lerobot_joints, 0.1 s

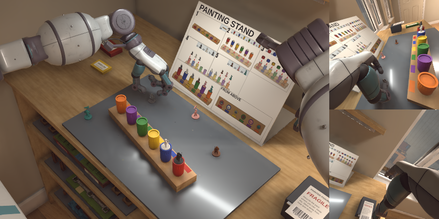R joints 105 55 -92 115 54 -74 72, 705 -207 400, 12 1 -99, 99 -10 12, 119, tips 21 -14 152, 30 130 154, 6 130 155. L joints 45 44 -34 70 90 -72 -51, 702 356 45, -16 -14 -98, -56 83 -3, 20, tips 24 -30 133, 25 -86 135, 9 -54 93. Torso joints 561. Camera 55 -473 997, 46 55 -70, 76 -64 0
{"right_j1.pos": 105.4, "right_j2.pos": 55.1, "right_j3.pos": -91.6, "right_j4.pos": 115.3, "right_j5.pos": 54.4, "right_j6.pos": -74.3, "right_j7.pos": 71.7, "right_grip.pos": 100, "right_thumb_x.pos": 21.3, "right_thumb_y.pos": -13.6, "right_thumb_z.pos": 151.9, "right_index_x.pos": 29.9, "right_index_y.pos": 129.6, "right_index_z.pos": 153.6, "right_middle_x.pos": 5.8, "right_middle_y.pos": 130.3, "right_middle_z.pos": 154.5, "left_j1.pos": 45.3, "left_j2.pos": 43.8, "left_j3.pos": -33.5, "left_j4.pos": 70.0, "left_j5.pos": 89.9, "left_j6.pos": -72.1, "left_j7.pos": -50.7, "left_grip.pos": 17, "left_thumb_x.pos": 24.1, "left_thumb_y.pos": -29.9, "left_thumb_z.pos": 133.3, "left_index_x.pos": 25.1, "left_index_y.pos": -86.4, "left_index_z.pos": 135.3, "left_middle_x.pos": 8.9, "left_middle_y.pos": -54.3, "left_middle_z.pos": 92.7, "t1.pos": 560.9}

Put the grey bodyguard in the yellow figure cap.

{"right_j1.pos": 105.4, "right_j2.pos": 55.1, "right_j3.pos": -91.6, "right_j4.pos": 115.4, "right_j5.pos": 54.4, "right_j6.pos": -74.3, "right_j7.pos": 71.7, "right_grip.pos": 100, "right_thumb_x.pos": 21.2, "right_thumb_y.pos": -13.5, "right_thumb_z.pos": 151.9, "right_index_x.pos": 30.0, "right_index_y.pos": 129.5, "right_index_z.pos": 153.6, "right_middle_x.pos": 5.7, "right_middle_y.pos": 130.2, "right_middle_z.pos": 154.5, "left_j1.pos": 44.7, "left_j2.pos": 42.9, "left_j3.pos": -33.6, "left_j4.pos": 68.2, "left_j5.pos": 89.6, "left_j6.pos": -71.2, "left_j7.pos": -52.4, "left_grip.pos": 17, "left_thumb_x.pos": 24.1, "left_thumb_y.pos": -29.6, "left_thumb_z.pos": 133.7, "left_index_x.pos": 25.1, "left_index_y.pos": -86.8, "left_index_z.pos": 135.3, "left_middle_x.pos": 8.9, "left_middle_y.pos": -54.3, "left_middle_z.pos": 92.8, "t1.pos": 560.9}
